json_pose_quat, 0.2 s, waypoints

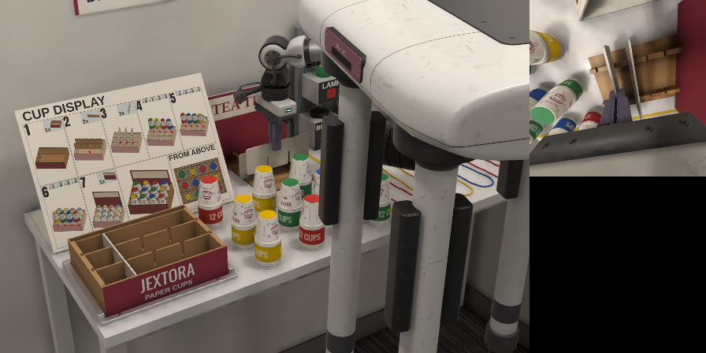R 720 111 94, 1 1 -100, 96 28 1, 2. Base. Camera -855 525 869, 86 -21 -47, -25 -97 -1
{"arm": {"position": [0.720, 0.111, 0.094], "rotation": [0.001, -0.599, -0.801, -0.006], "gripper": 0.002}, "base": [0.000, 0.000, 0.000]}

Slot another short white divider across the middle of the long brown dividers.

{"arm": {"position": [0.712, 0.120, 0.131], "rotation": [0.001, -0.626, -0.780, -0.006], "gripper": 0.000}}
